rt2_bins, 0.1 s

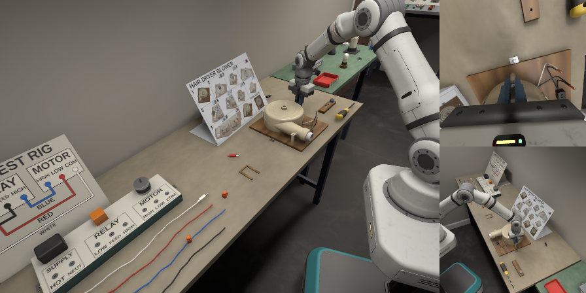R 429 -496 70, 0 0 -100, -82 58 0, 8. Base. Camera 395 580 701, 31 -70 -64, -94 -33 -8

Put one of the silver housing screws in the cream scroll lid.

0 128 128 128 129 127 128 211 128 128 128
